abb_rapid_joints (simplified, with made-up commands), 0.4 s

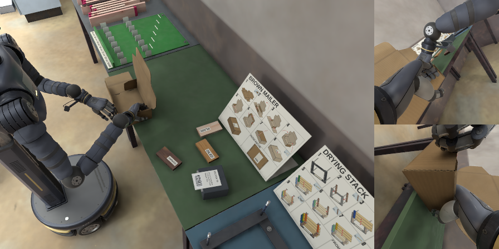R joints 8 25 -20 109 42 -50 -74, 544 -134 827, 70 -6 -71, 13 99 5, 10, tips 14 35 123, 21 60 123, 4 60 124, -12 61 122, -28 63 109. L joints 3 22 -51 123 6 -40 10, 372 -76 847, 33 -39 -86, -54 67 -51, 37, tips 15 -21 124, 21 -73 125, 4 -73 125, -12 -72 121, -23 -72 109. Torso joints 698. Base. Camera 301 -1047 1933, 29 54 -79, 88 -48 0
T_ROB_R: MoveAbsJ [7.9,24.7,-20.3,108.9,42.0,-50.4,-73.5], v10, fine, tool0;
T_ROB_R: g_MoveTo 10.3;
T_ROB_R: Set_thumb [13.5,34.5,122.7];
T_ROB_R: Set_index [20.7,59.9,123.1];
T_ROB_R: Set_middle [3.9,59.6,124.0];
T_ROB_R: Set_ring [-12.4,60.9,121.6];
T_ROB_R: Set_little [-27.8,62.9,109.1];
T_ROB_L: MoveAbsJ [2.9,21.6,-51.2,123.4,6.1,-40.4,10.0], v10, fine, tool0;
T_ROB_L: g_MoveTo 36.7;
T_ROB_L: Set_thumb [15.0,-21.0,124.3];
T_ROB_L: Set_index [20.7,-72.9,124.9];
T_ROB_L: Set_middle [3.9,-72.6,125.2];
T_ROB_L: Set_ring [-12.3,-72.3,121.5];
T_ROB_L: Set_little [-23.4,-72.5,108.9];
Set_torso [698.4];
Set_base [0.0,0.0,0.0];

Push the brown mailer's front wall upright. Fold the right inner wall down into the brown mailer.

T_ROB_R: MoveAbsJ [7.3,25.1,-20.5,109.1,43.3,-49.2,-74.8], v10, fine, tool0;
T_ROB_R: g_MoveTo 0.0;
T_ROB_R: Set_thumb [21.5,73.6,101.5];
T_ROB_R: Set_index [20.4,45.8,118.0];
T_ROB_R: Set_middle [4.9,47.5,119.4];
T_ROB_R: Set_ring [-11.5,52.6,119.1];
T_ROB_R: Set_little [-27.8,59.8,109.1];
T_ROB_L: MoveAbsJ [2.3,24.0,-50.7,124.8,7.5,-40.0,10.3], v40, fine, tool0;
T_ROB_L: g_MoveTo 36.9;
T_ROB_L: Set_thumb [15.0,-21.1,124.3];
T_ROB_L: Set_index [20.7,-73.0,124.9];
T_ROB_L: Set_ring [-12.5,-73.3,121.6];
T_ROB_L: Set_little [-31.6,-79.6,108.8];
